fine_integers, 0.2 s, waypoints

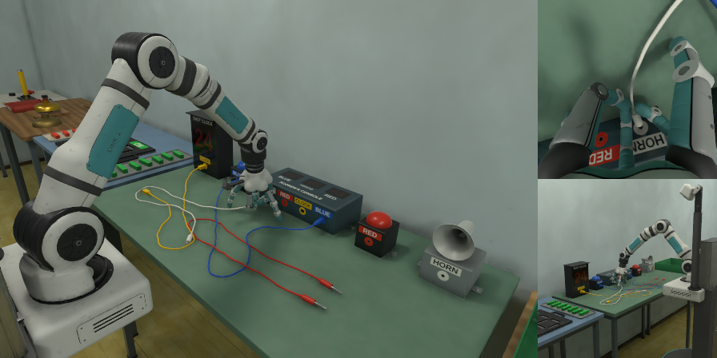R 652 106 21, 19 11 -98, 92 32 22, 4, tips 0 -4 131, 89 -29 145, 12 14 132, -6 6 132, -92 -30 144. Base. Camera -67 -647 582, 65 64 -41, 70 -71 2
65179,10637,2081,17522,24807,3098,444,0,-411,13148,8921,-2881,14511,1170,1374,13195,-637,562,13234,-9201,-3008,14399,0,0,0

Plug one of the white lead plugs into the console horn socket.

65648,10646,2050,17338,24677,2696,0,0,10,12775,8998,-2934,14514,797,1035,12919,-142,216,12847,-8993,-2903,14508,-2,8,0
